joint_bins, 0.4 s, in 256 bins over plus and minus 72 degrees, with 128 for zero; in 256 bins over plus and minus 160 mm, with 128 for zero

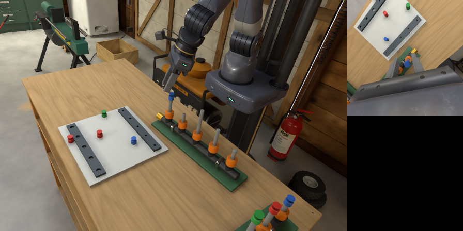R joints -13 24 99 -19 44 -126, 503 50 184, 29 -17 -94, -49 -87 0, 35. Torso joints 520. Base. Camera 928 588 577, -53 -60 -60, -79 60 10

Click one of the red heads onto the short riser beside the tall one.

128 130 125 126 131 137 81 128 128 128 128
